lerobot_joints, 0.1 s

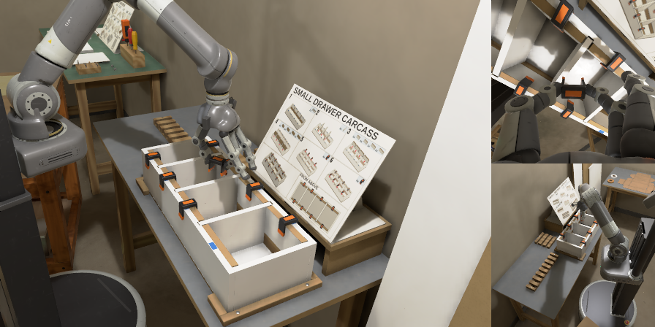R joints 11 35 -59 103 15 71 -28, 362 -437 219, 1 -2 -100, 29 -96 2, 37, tips 0 -31 175, 30 95 177, 0 29 177, -30 103 173. Torso joints 763. Base. Camera -378 -1221 835, 64 58 -50, 69 -72 5
{"j1.pos": 10.6, "j2.pos": 34.7, "j3.pos": -58.8, "j4.pos": 103.4, "j5.pos": 14.6, "j6.pos": 70.9, "j7.pos": -28.5, "grip.pos": 24, "thumb_x.pos": 0.0, "thumb_y.pos": -30.9, "thumb_z.pos": 175.3, "index_x.pos": 30.3, "index_y.pos": 94.7, "index_z.pos": 176.5, "middle_x.pos": 0.0, "middle_y.pos": 29.3, "middle_z.pos": 177.5, "ring_x.pos": -30.3, "ring_y.pos": 103.0, "ring_z.pos": 173.4, "t1.pos": 763.3, "forward.pos": 0.0, "left.pos": 0.0, "turn_left.pos": 0.0}

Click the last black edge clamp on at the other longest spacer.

{"j1.pos": 17.9, "j2.pos": 34.8, "j3.pos": -55.6, "j4.pos": 101.6, "j5.pos": 13.5, "j6.pos": 70.3, "j7.pos": -40.9, "grip.pos": 14, "thumb_x.pos": 0.0, "thumb_y.pos": -2.7, "thumb_z.pos": 164.5, "index_x.pos": 30.3, "index_y.pos": 94.3, "index_z.pos": 176.7, "middle_x.pos": 0.0, "middle_y.pos": -12.7, "middle_z.pos": 158.5, "ring_x.pos": -30.3, "ring_y.pos": 107.8, "ring_z.pos": 170.1, "t1.pos": 762.8, "forward.pos": -0.1, "left.pos": 0.0, "turn_left.pos": 0.0}
